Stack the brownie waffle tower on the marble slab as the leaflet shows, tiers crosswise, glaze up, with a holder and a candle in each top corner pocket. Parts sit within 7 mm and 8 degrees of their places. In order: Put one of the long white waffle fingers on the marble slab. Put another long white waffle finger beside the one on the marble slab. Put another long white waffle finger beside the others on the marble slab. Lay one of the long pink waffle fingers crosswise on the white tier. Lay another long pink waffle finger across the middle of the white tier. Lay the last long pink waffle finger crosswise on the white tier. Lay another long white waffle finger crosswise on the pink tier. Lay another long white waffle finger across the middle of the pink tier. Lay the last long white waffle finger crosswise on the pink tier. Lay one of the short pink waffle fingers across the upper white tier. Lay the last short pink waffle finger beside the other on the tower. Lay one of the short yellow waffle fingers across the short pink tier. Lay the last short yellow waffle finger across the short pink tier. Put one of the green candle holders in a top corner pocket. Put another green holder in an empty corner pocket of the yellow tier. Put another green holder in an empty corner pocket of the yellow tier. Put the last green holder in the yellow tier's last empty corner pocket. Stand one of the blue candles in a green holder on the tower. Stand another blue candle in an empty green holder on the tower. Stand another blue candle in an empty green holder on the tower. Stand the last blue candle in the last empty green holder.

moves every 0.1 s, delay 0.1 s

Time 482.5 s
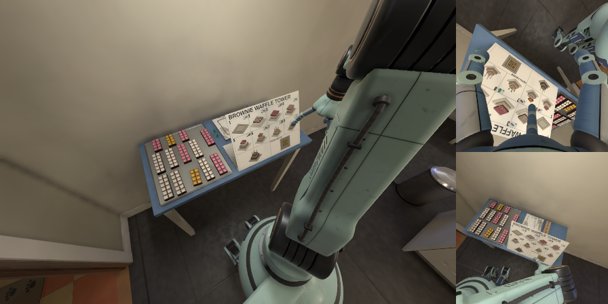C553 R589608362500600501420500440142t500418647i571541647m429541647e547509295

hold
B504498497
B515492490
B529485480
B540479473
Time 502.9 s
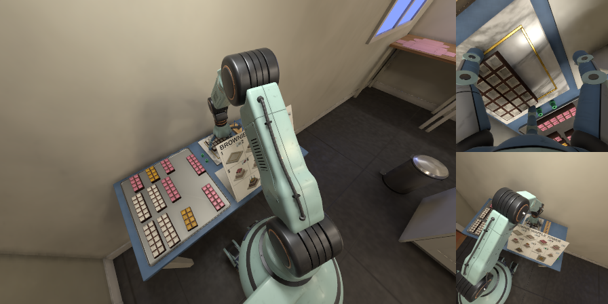C553 R496663383511598485460491409142t500411643i570540647m428542645e512542333

Rt500502501i503502498
Rt500501501
hold
hold
hold
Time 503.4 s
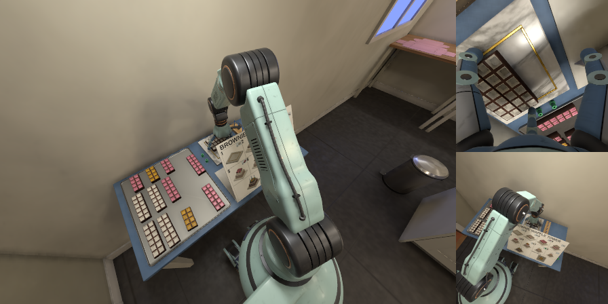C553 R496663383511598485460491409142t500411643i576544643m423544643e512542333

hold
R499487499
R493475497500498501500
R474479488500496503500
R454488478500494504500
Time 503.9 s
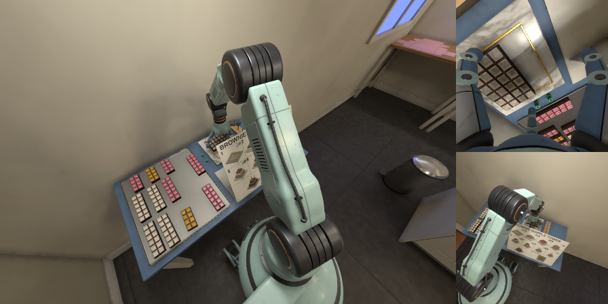C553 R494656382510599486462491408142t500411643i576544643m423544643e512538330

R446495471500492505500
R447498468500492505500
R449500464499493505500
R450500461499493505500
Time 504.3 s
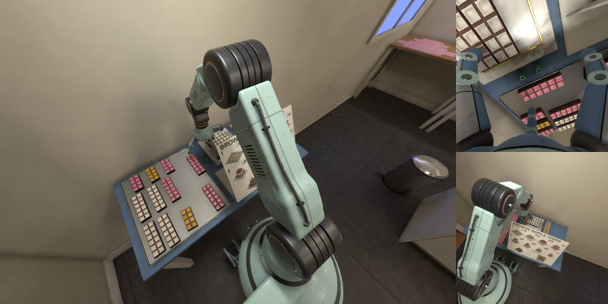C553 R471654369505599487473489404142t500411643i576544643m423544643e505535323

R453500458500492506500
R455500455500492506500
R457500454500492505500
R458500454500493505500
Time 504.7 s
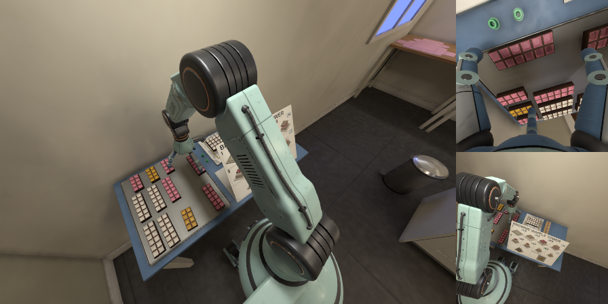C553 R450654350499599487485487402142t500411643i576544643m423544643e497533314

R459500454501493506500
R459500453501492506500
R458500452501492506500
R458500453500493505500
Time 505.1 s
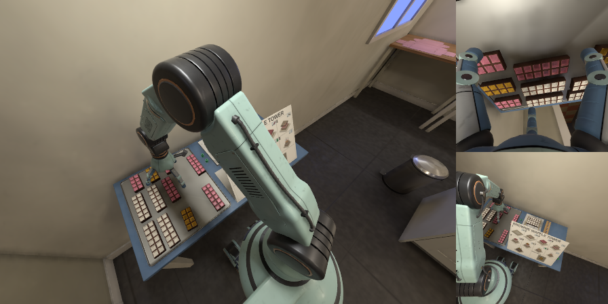C553 R431654329493599489498489401142t500411643i576544643m423544643e490531304

R457501454500493505500
R459503457501492505500
R469510468501494505500
R481516482500496504500
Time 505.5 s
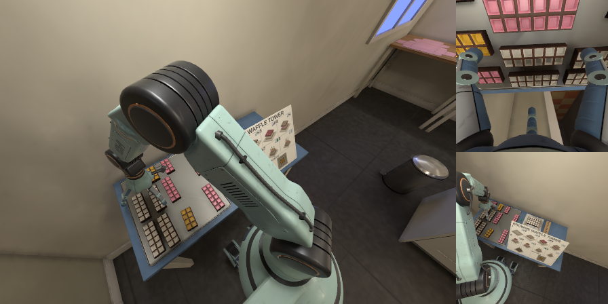C553 R414655309488599489510491401142t500411643i576544643m423544643e482533295

R492512493500498502500
hold
R500501500
hold
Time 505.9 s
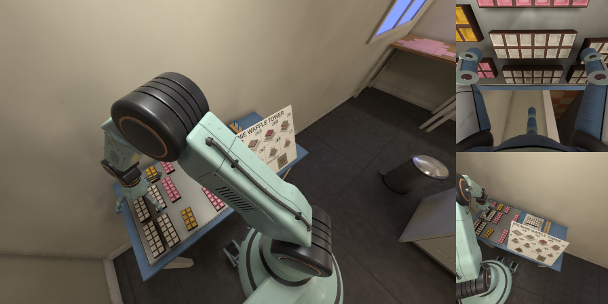C553 R410659306486598489513491401142t500411643i576544643m423544643e478537294

hold
hold
R501506499
R501512499
R500513499
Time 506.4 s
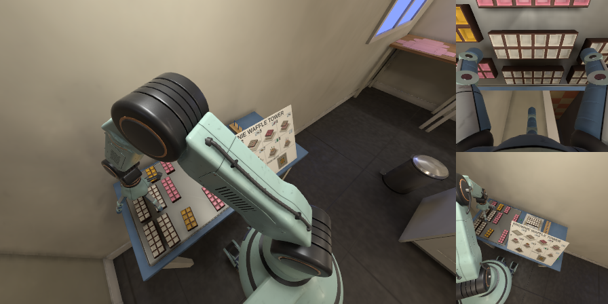C553 R410660306486598489513491401142t500411643i576544643m423544643e478537294

R500511500
R500509500
R500507500
hold
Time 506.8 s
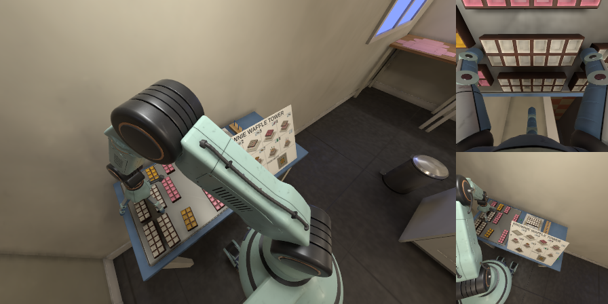C553 R410666306486598489513491401142t500411643i576544643m423544643e476540295

R500501500
Rt500506503i495497503m506497503
Ri491495503m509495503
Rt500505503i496498503m504498503
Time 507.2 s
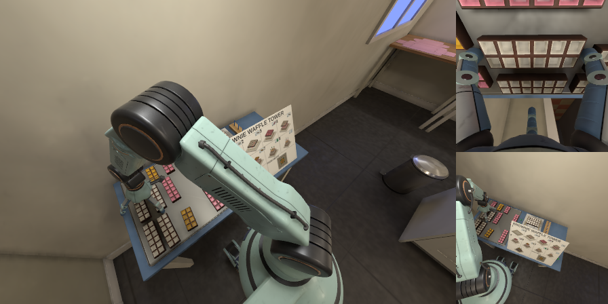C553 R410666306486598489513491401142t500412643i576544644m424544644e475540295

Rt500498499i502501499m503498501
Rt500499500i495496503m504498502
hold
Rt500501500
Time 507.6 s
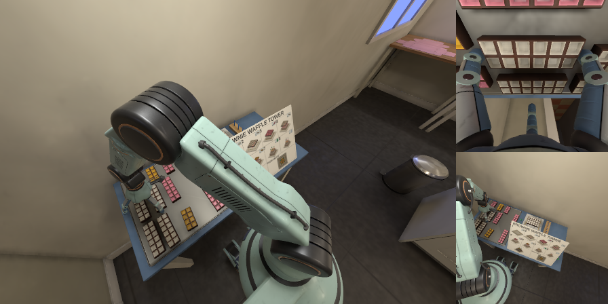C553 R410666306486598489513491401142t500414645i571542646m432539647e475540295

Rt500504501i495497501m503498500
Rt500503501
Ri497497500
hold
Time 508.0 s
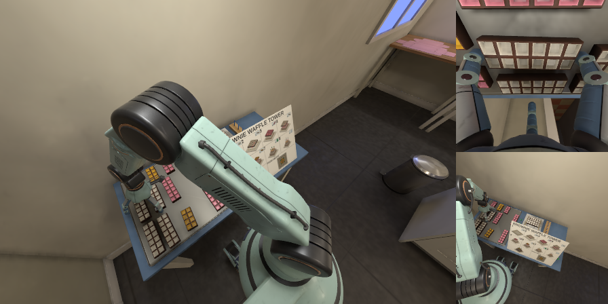C553 R410666306486598489513491401142t500414644i568541646m436537647e475540295

R500498500
R500488500
R502476503500503500500
R513471513500510499500
R526471525500517498500
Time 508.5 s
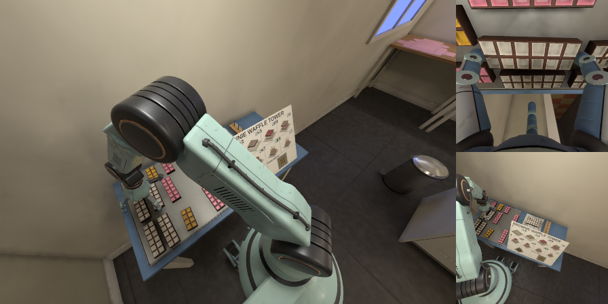C553 R411661306485598489511491401142t500414645i568540646m435537647e478537294

R534482534500520497500
R538494539501521497500
R540500541501521498500
R540500541501520498500
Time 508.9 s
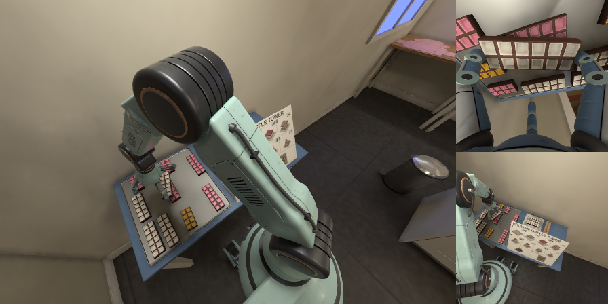C553 R424653320486599494482491402142t500415645i568540646m435537647e488529298

R541501541501521498500
R540500540501521499500
R540500540501521499500
R540500540501520499500
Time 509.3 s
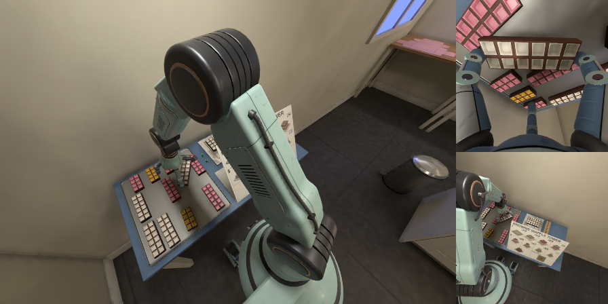C553 R442653339486599499452492413142t500415645i567540646m435537647e497526304

R540500541501520499500t500505502i497496501m503499500
R541500541501521499500
R540500540501521500500m502499500
R540500541501521500500t500503501
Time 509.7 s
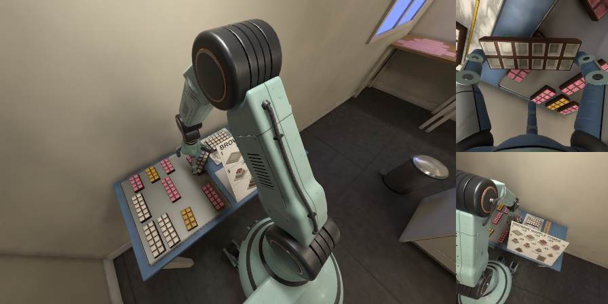C553 R460653357487599504427493432140t500416645i567539646m438536647e505526310

R540500541502521500500t500502501i497497501m499500500
R541500541502521501500
R540501540501520501500
R538502539501519501500
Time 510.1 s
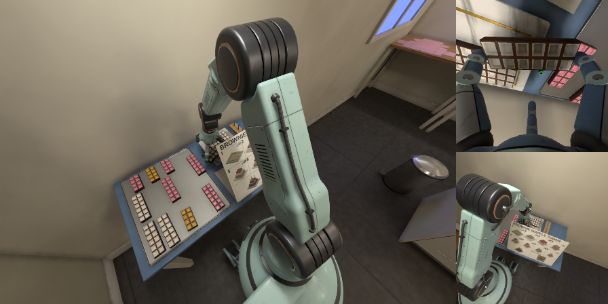C553 R478653375487599510409492459139t500417646i566539646m438536647e512527317

R529507529501516501500i498498501
R519510519501512501500t500501501m499501500
R509508509501506500500
hold
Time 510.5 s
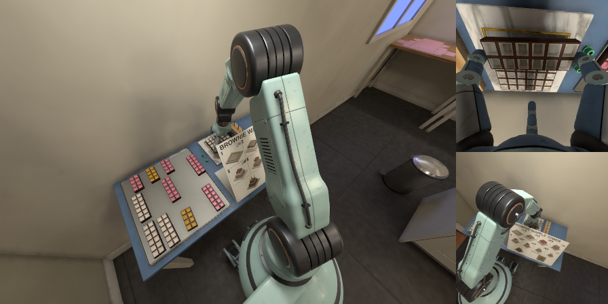C553 R491656389488598513402490482139t500417646i566539646m437536647e517530324

Rt500503501i498497501m501499500
Rm502499500
hold
hold
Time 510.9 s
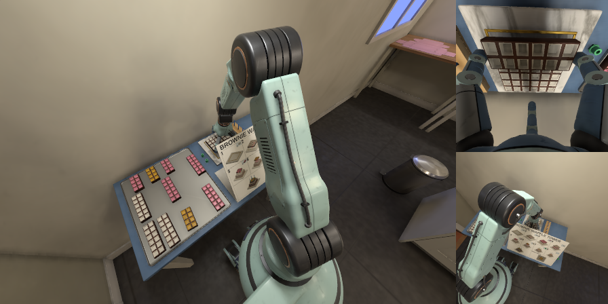C553 R492657389488598514402491483138t500417646i566539646m438536647e517531325

R500506500500501500500
R500511501m499500500
R499512502500501500500
R498510502t500501500i498498500
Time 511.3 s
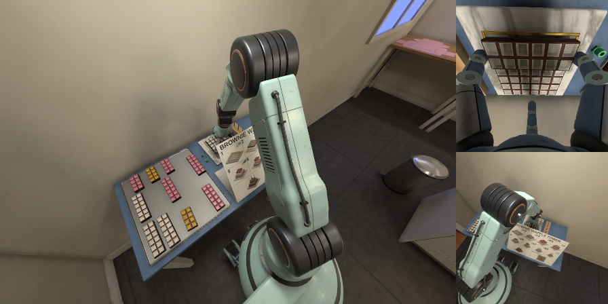C553 R492660390489598514402491484138t500417646i566538646m438536647e517532326

R499508501
R499505501m499501499
R499502501
Rm499501500
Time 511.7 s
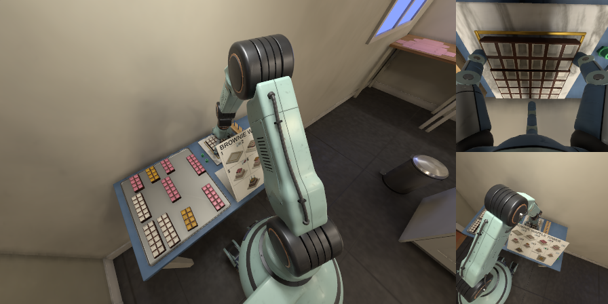C553 R491663390489598514402491485138t500417646i565538646m437536647e516535328

Rt500501501i499499501
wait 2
Rt500501500i499500500
Rt500499500i501500500m499501500
Rt500497499i503501500m497502500
Rt500495498i505502500m495503500
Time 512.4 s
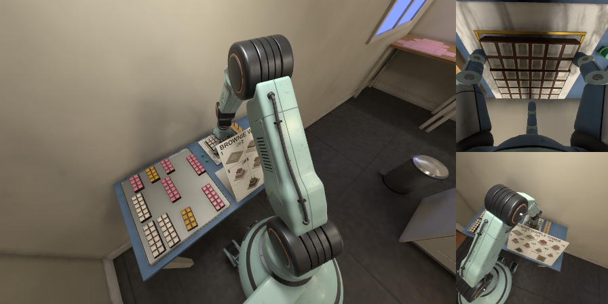C553 R491663390489598514402491485140t500416646i566539646m436537647e516535328

Rt500491494i511506496m489506496
Rt500495496i508505496
Rt500500499i505503497
hold
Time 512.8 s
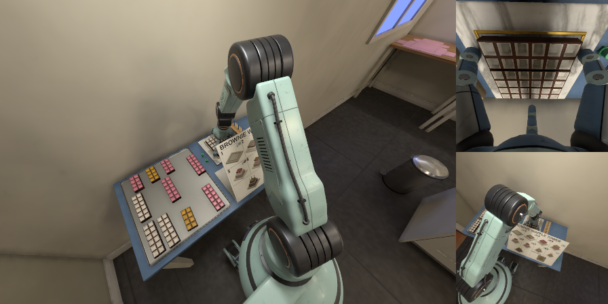C553 R491663390489598514402491485142t500408641i575543644m426542645e516535328

Rt500503501
hold
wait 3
R500487500500501500500
R496476496499503500500
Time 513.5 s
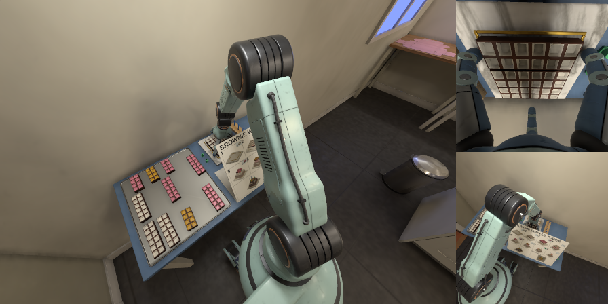C553 R491662390489598514402491485142t500412642i577544643m424544643e516535328

R481478482495508501500
R465487468492512502500
R457494462491514502500
R456498460491515502500
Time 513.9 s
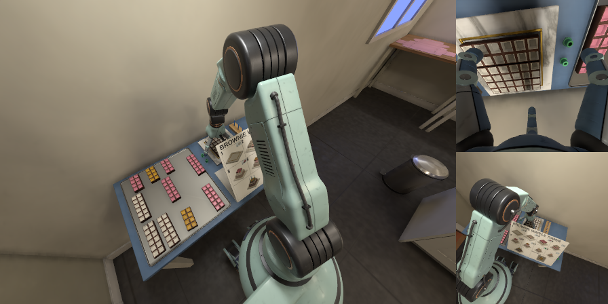C553 R480654380488599508401488499142t500412642i577544643m424544643e514529321

R456500460491515502500
R455501459490515502500
R456501459490514501500
R458503461490514501500
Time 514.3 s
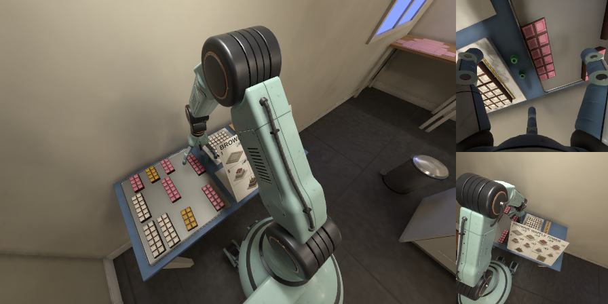C553 R461654362487599497404488524142t500412642i577544643m424544643e506529316

R469511472492511501500
R482517484494508500500
R492513494
R498505499499501501500
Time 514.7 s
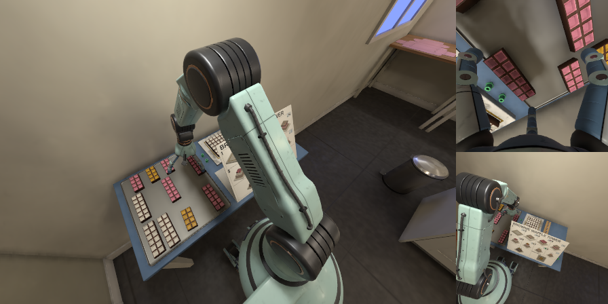C553 R450659351486598489408492539142t500412642i577544643m424544643e498532314

hold
hold
R500506500
R500512500
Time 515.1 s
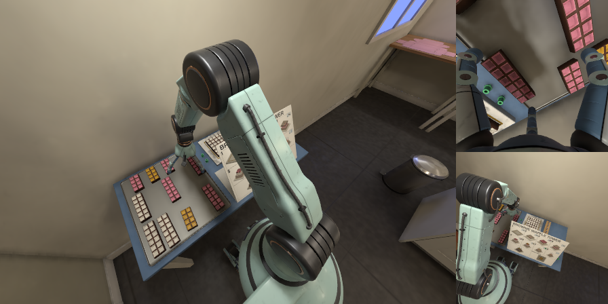C553 R449660351485598489409491540142t500412642i577544643m424544643e498533315

R500514500
R500511500
R500509500
R500506500
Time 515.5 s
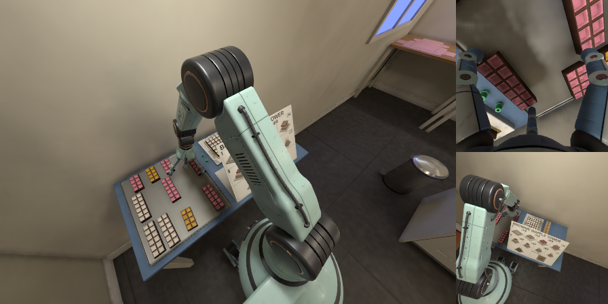C553 R450665351486598489409491539142t500412642i577544643m424544643e496536317

R500503500
hold
hold
Rt500510504i491495504m508495503
Rt500501501i499499501m502499501
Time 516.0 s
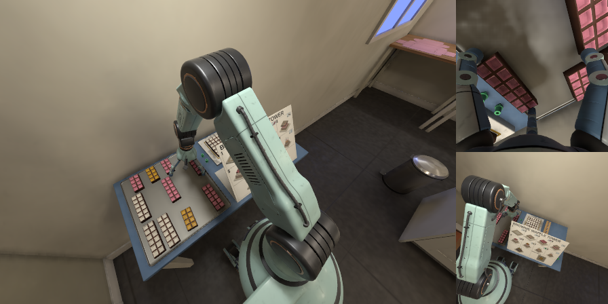C553 R450666351485598489409491540142t500412643i576544643m424544643e496537318

hold
hold
Rt500504502i497498502m504497503
Rt500505503
Rt500503502i497499502m502499502
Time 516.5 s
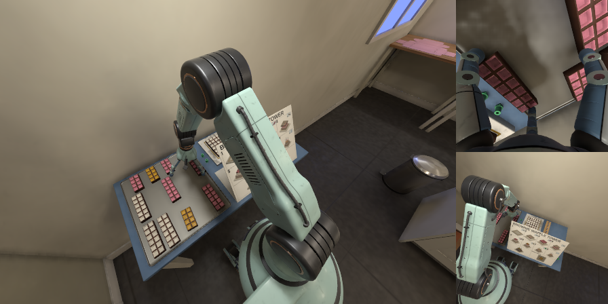C553 R450666351485598489409491540142t500414644i574543644m427543645e496537318

Rt500498499i498499501m498501499
Rt500502501i495497502m502498501
R500500500t500502501m503498501
R500490500t500503501
R501477501t500503501
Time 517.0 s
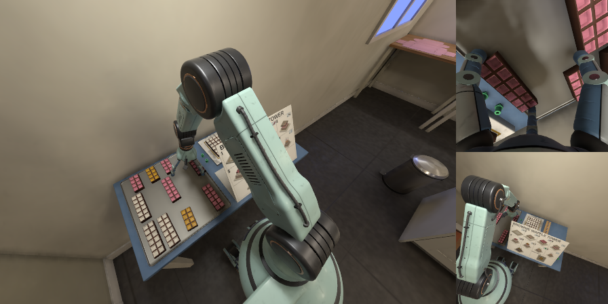C553 R450666351486598489409491540142t500415645i568539647m427542645e496537317

R511469510m502498501
R525467524
R536477536
R542491541
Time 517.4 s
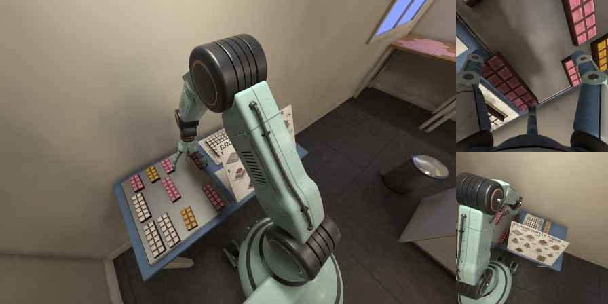C553 R455654356485598489409491540142t500417646i567539648m428542646e502530315

R545498544
R545500544
R546501545
R546501545
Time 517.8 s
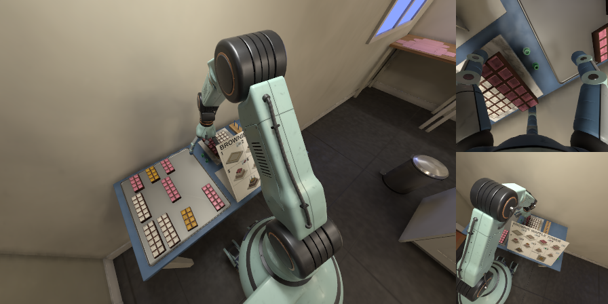C553 R474651375485598489409491539142t500417646i567539648m429542646e511532323

R538503536t500503502i498499500m503497502
R527506526
R515506515m503497502
hold
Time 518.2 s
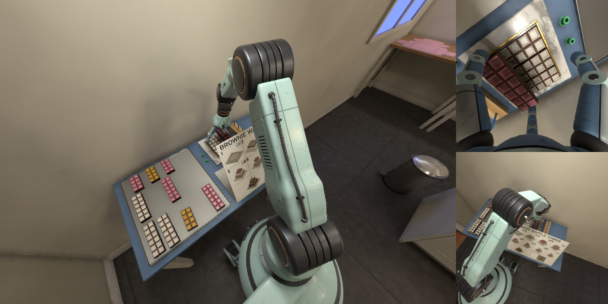C553 R490653391485598488409491539142t500417647i565538648m429542646e518538332

hold
hold
hold
R500506500
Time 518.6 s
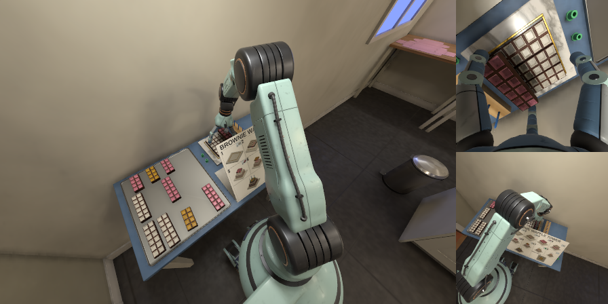C553 R492654393485598489409491539142t500418647i565537648m430541647e519539333

R500511500
R500510500
R500506500
hold
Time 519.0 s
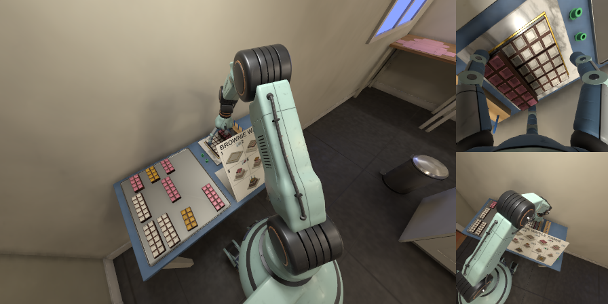C553 R492657392485598489409491539142t500418647i565537648m430541647e518540334

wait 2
Rt500501500m501499500
Rt500499500m500501500
Rt500498499i502501500m498501499
Rt500496498i504502500m496502498
Rt500494496i509505496m494503496
Ri508505496
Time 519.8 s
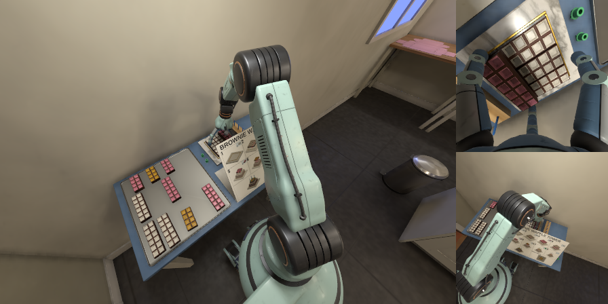C553 R492658393486598489409491539142t500416646i567539648m429542646e518541334

Ri507504496m497501498
hold
Rm499500500
hold
